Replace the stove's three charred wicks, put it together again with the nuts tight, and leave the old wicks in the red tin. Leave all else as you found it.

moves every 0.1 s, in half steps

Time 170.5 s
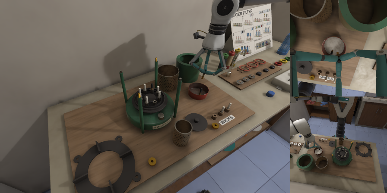C543 R569603392500600500598500518003t500493666i507505667m494504667e655518370

hold
R497514495503500495500
R497534495506500491500t500504498i491493493m508497495
R497556495508500485500
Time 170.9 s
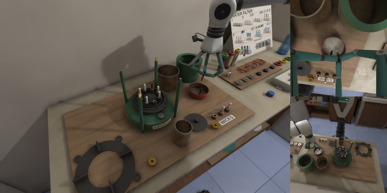C543 R569607391503600502598497518003t500492666i507505667m494504667e653519370

R499568498508500483500
R499574496
R499572498504500493500
R501558496e488522505
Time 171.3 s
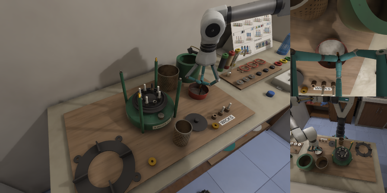C543 R569619392510599505598489518003t500492666i507504667m494504667e647523372

R502542499e495514503
R501522496
hold
hold
